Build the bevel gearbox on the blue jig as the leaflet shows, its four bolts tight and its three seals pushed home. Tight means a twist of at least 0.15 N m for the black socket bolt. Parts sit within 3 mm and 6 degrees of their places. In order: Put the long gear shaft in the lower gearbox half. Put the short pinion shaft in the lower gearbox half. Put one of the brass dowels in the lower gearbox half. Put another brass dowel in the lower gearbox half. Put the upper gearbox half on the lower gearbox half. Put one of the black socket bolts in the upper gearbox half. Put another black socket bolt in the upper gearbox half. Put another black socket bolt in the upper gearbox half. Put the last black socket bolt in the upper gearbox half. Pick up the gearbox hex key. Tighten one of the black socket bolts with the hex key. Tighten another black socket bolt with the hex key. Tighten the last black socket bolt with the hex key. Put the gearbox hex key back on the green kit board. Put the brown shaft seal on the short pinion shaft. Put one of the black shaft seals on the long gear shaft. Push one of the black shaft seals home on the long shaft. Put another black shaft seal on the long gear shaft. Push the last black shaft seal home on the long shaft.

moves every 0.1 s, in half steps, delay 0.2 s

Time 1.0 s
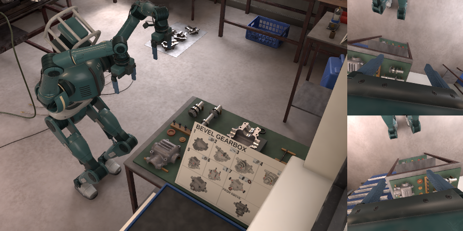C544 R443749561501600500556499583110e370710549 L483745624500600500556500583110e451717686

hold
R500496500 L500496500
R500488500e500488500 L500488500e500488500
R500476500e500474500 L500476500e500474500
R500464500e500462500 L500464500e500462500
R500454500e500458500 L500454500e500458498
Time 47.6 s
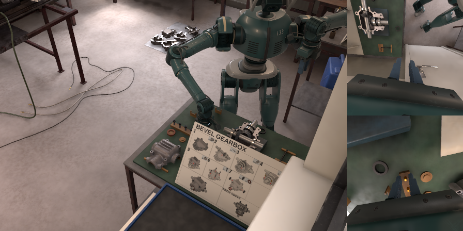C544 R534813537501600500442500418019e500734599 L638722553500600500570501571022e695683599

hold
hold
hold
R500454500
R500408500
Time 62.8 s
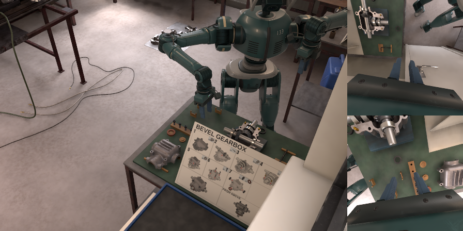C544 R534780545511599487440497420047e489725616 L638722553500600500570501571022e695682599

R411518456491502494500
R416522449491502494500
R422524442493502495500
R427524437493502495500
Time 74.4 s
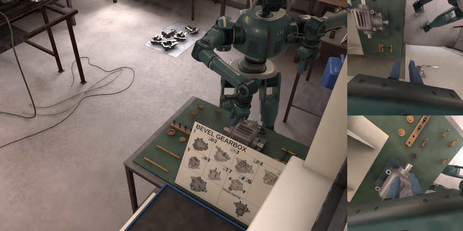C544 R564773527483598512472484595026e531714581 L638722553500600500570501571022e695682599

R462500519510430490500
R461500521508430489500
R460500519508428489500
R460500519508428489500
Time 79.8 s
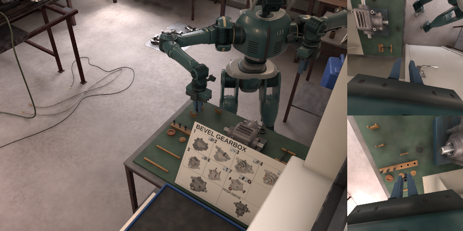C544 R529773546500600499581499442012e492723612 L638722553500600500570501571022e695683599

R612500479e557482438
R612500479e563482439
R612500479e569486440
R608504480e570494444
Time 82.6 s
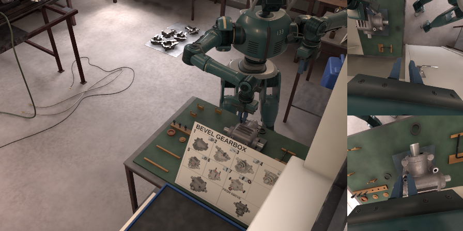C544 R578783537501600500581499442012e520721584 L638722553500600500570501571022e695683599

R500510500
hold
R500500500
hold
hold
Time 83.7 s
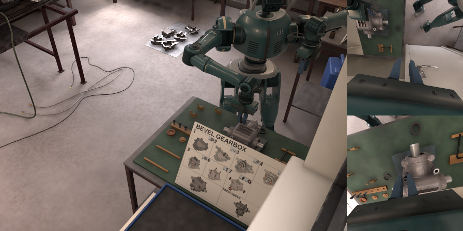C544 R578784537500600500581499442012e520722584 L638722553500600500570501571022e695683599

hold
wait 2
R500488500
R500474500
R500458500
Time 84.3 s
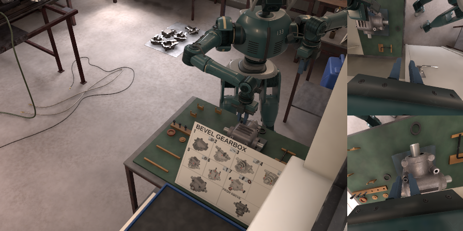C544 R578784537500600500581499442019e520722584 L638722553500600500570501571022e695682599

R492454500500500500506
R453466509
R413484518
R387494525
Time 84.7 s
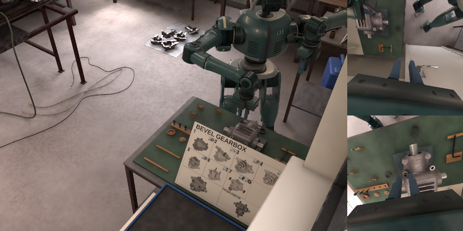C544 R578777537500600500581499442020e519719585 L638722553500600500570501571022e695682599

R385498524
R387500525e434506565
R387500525
R387500525
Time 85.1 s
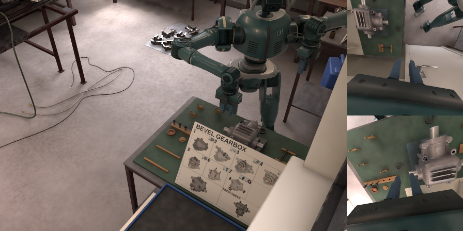C544 R557774542501600499581499442025e505720596 L637722553500600500570501571022e695683599

R389504525
R391516524
R398534521
R413564518
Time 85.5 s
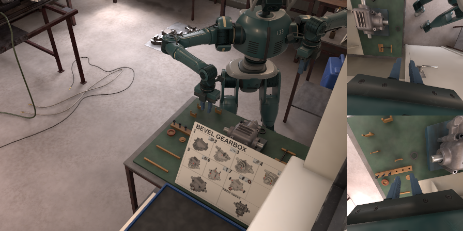C544 R533775547501600499581499442025e493723611 L638722553500600500570501571022e695682599

R432586513
R462602509e493520513
R481604504
R496566501500498502500
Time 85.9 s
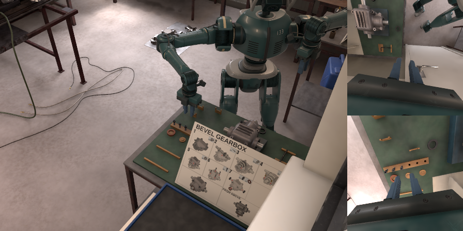C544 R516784550501600500581499442025e487729620 L638722553500600500570501571022e695682599

R500524500
hold
hold
R498514500
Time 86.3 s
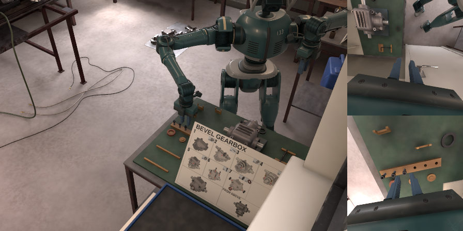C544 R512801551500600500582500442025e487731620 L638722552500600500570501571022e695683599

R498528500
R498534502
R500528500
R500516500
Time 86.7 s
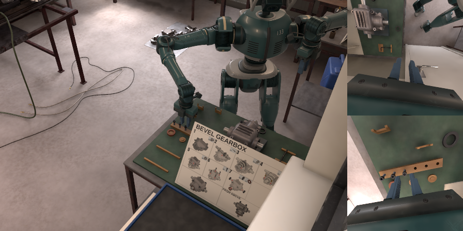C544 R512804551500600500582500442025e487732620 L638722553500600500570501571022e695683599

hold
hold
R500498500500500498475
hold
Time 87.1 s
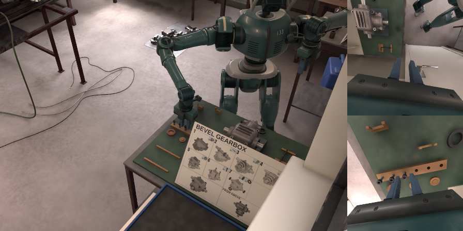C544 R512808551500600500582500442025e487733619 L638722553500600500570501571022e695683599

R500500500
hold
hold
hold
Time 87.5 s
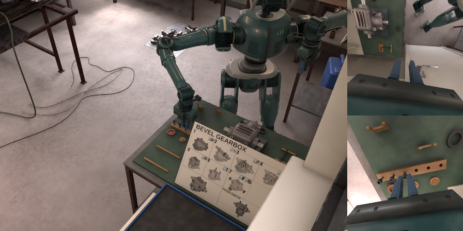C544 R512807551500600500582500442012e487733619 L638722553500600500570501571022e695683599

hold
hold
R500502500
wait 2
R500456500
R500412500
R500388500
R502388500
R503388496
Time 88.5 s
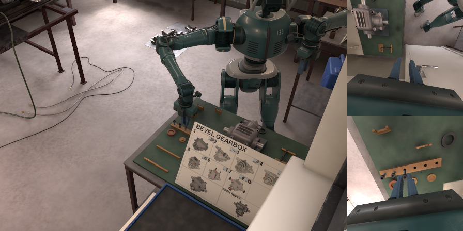C544 R512799551500600500582499442012e487731621 L638722552500600500570500571022e695683599

R510392492e509466487
R531410478
R555432460
R576462444
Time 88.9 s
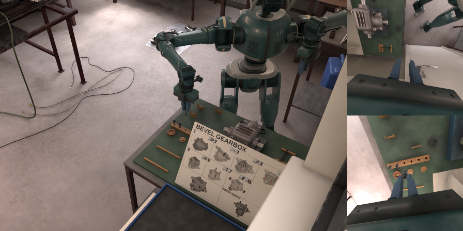C544 R513775550501600500582499442012e487726621 L638722553500600500570500571022e695683599

R584486435
R588500434
R588500434
R590500434
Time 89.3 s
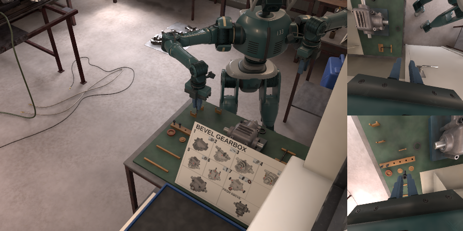C544 R527766540500600501582500442012e496720607 L638722553500600500570501571022e695683599

R588500434
R588500434e586488433
R588500434
R588500434
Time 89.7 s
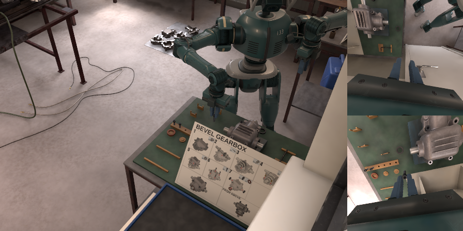C544 R546766526501600501582500442012e511718591 L638722553500600499570501571022e695683599

R588502436
R581508439
R574514443
R557530456
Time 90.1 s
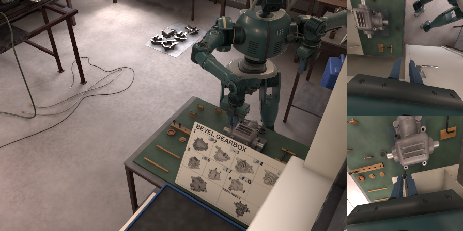C544 R565766512501600501582500442012e532718579 L638722553500600499570501571022e695683599

R536546472
R513544486
R501522494500500500500
hold
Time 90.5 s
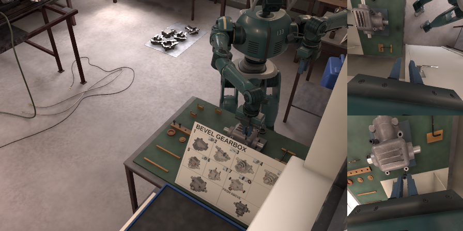C544 R577772503500600500582500442012e553723574 L638722553500600500570501571022e695683599

hold
hold
R500502502
R500508502498500498500
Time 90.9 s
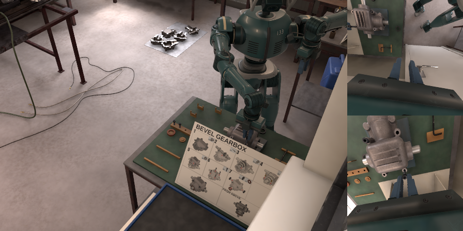C544 R578775502500600500582500442012e555724574 L638722553500600500570501571022e695683599

R500510502
R498512500
R500512500
R500512500
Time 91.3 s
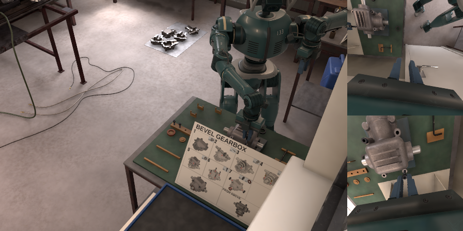C544 R577776503501600500582499442012e552724574 L638722553500600500570501571022e695683599

R500510500
R500510500
R500510500
R500512500
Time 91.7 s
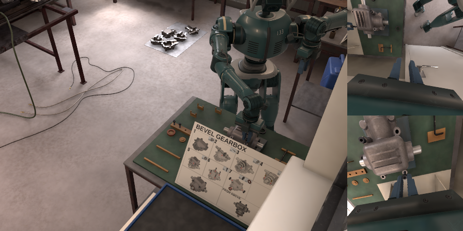C544 R577778503501600500582499442012e552726574 L638722553500600500570501571022e695683599

R500512500
R500510500
R500510500
R500512500
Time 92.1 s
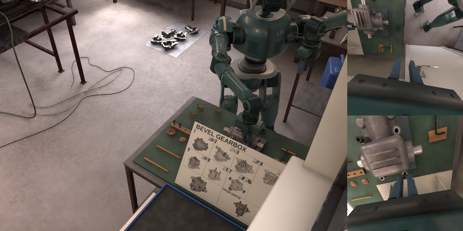C544 R578781503501600500582499442012e552727574 L638722553500600500570501571022e695683599

R500512500
R500510500
R500510500
R500510500
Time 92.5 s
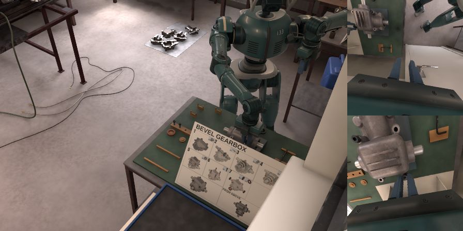C544 R578783503501600500582499442012e552728574 L638722553500600500570501571022e695683599

R500510500
R500500500
hold
hold
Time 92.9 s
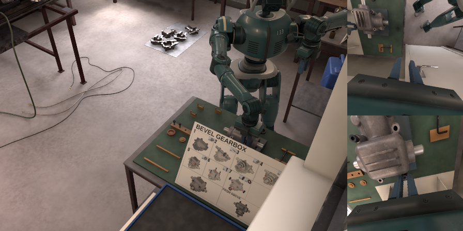C544 R577784503501600499582498442012e552728574 L638722553500600499570501571022e695682599

hold
hold
hold
R500500500500500500510
R500500500500500500507
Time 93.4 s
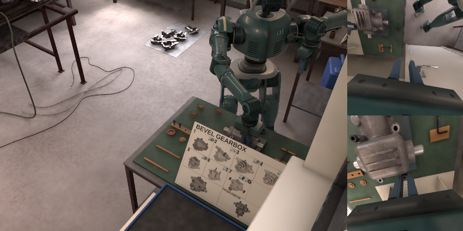C544 R577784503501600500582499442012e551728574 L638722553500600500570501571022e695683599

hold
hold
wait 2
R500488500
R500472500
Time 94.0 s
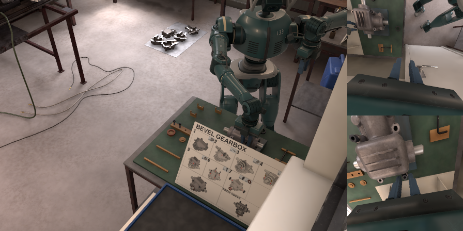C544 R577784503501600500582499442019e551728574 L638722553500600500570501571022e695683599

R500458500
R497456506500500500506
R473468521
R445484542
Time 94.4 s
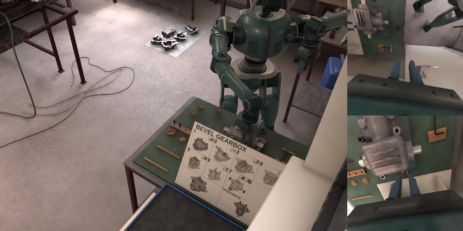C544 R577778503501600499582499442021e552726574 L638722553500600500570501571022e695683599

R424496556
R416500563
R411500570
R408500572
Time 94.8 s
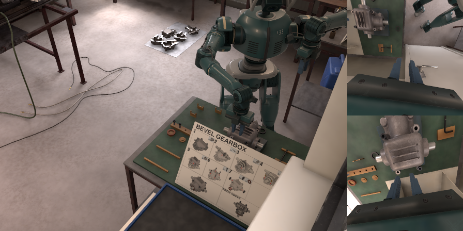C544 R566775512501600499582498442025e534722578 L637722553500600500570501571022e695683599

R407500571502500502500
R407502571
R409502570
R408502572
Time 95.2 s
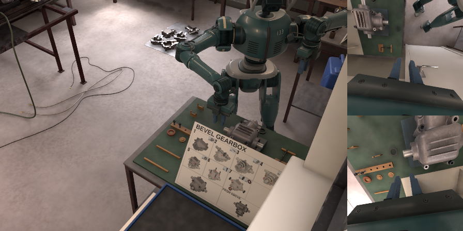C544 R547774526501600499582499442025e511722590 L638722553500600500570501571022e695683599

R408500572e436504579
R409502570
R411510568
R412524566
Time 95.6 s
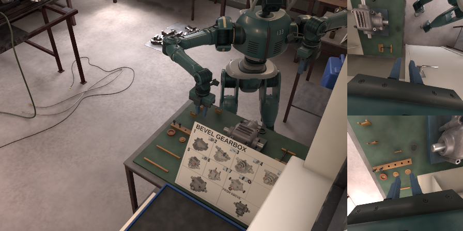C544 R528774541501600499582499442025e495723606 L638722553500600500570501571022e695683599

R423546560
R437572549
R457592532
R477606516
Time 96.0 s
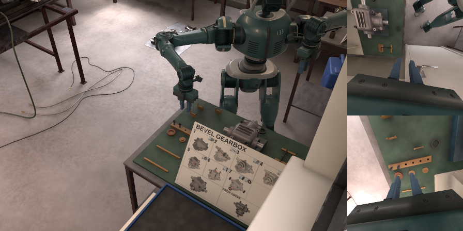C544 R510781554501600499582499442025e486728624 L638722553500600500570501571022e695683599

R491590506
R498548502
R500512500
hold
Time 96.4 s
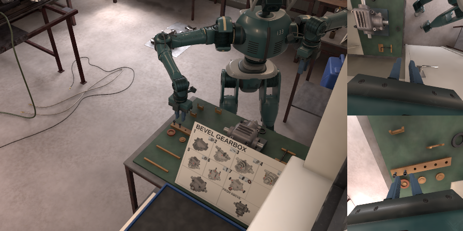C544 R506801558500600500582500442025e484733628 L638722552500600500570501571022e695683599

hold
R500514500
R500528500
R500532500
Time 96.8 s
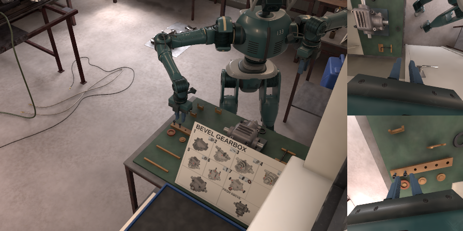C544 R506801557500600500582499442025e484733628 L638722553500600500570501571022e695683599

R500526500
R500516500
hold
hold
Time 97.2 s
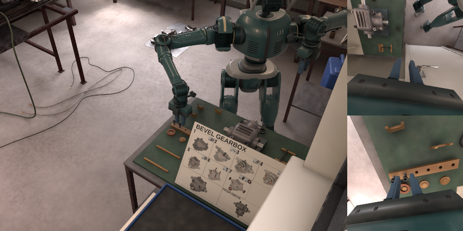C544 R506807558500600500582500442025e484734628 L638722553500600500570501571022e695683599

R500500500500500502475
hold
R502500500500500500500
hold
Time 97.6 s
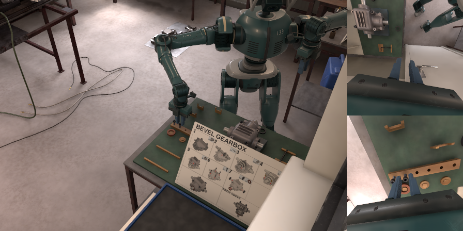C544 R506808558499600500582500442016e484734627 L638722553500600500570501571022e695683599

hold
hold
R500452500
R500406500e497480514
R500382500e500472512
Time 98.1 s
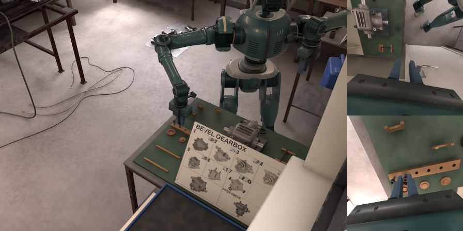C544 R506808558500600500582500442012e484734627 L638722553500600500570501571022e695683599

R502386500
R518392493
R540404485
R570438475
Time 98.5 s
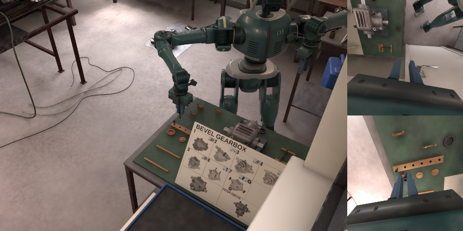C544 R506786558500600499582499442012e484730630 L638722553500600500570501571022e695683599

R594468466
R606492460
R606498460500500500500
R608500460
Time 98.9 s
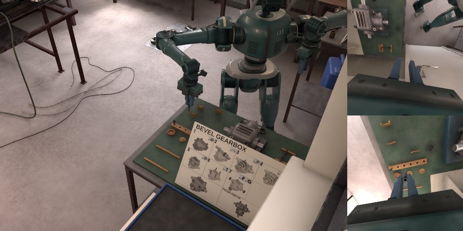C544 R519772553500600500582500442012e487725620 L638722553500600500570501571022e695683599

R608500460e553480427
R608502460e561478426
R608500458
R608500460
